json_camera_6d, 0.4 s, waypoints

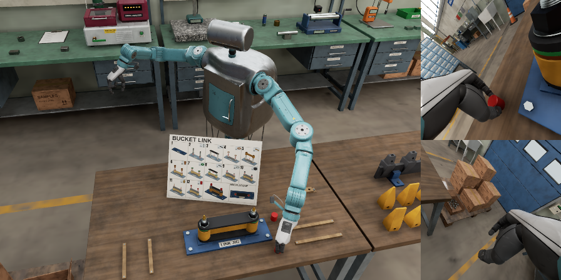R -513 -272 1697, -2 79 62, -83 33 -44, 26, tips 15 19 124, 15 75 125, 6 44 74. L 272 429 1224, -2 79 62, 35 -57 74, 12, tips 15 -27 124, 15 -63 125, 7 -44 70. Base. Camera 1118, 2 -79 -62
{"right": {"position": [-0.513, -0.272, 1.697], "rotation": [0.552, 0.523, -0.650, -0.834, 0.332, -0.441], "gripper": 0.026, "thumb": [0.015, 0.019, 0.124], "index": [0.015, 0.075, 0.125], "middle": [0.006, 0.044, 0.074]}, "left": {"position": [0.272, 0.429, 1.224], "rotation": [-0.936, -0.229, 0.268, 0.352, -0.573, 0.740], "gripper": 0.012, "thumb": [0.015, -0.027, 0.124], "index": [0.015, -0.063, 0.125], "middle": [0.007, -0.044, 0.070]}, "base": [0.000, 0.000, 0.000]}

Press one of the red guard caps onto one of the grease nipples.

{"right": {"position": [-0.513, -0.272, 1.697], "rotation": [0.552, 0.523, -0.650, -0.834, 0.332, -0.441], "gripper": 0.026, "thumb": [0.015, 0.019, 0.124], "index": [0.015, 0.075, 0.125], "middle": [0.006, 0.044, 0.074]}, "left": {"position": [0.272, 0.425, 1.221], "rotation": [-0.936, -0.229, 0.268, 0.352, -0.573, 0.740], "gripper": 0.000, "thumb": [0.017, -0.047, 0.118], "index": [0.018, -0.043, 0.118], "middle": [0.007, -0.044, 0.065]}, "base": [0.000, 0.000, 0.000]}
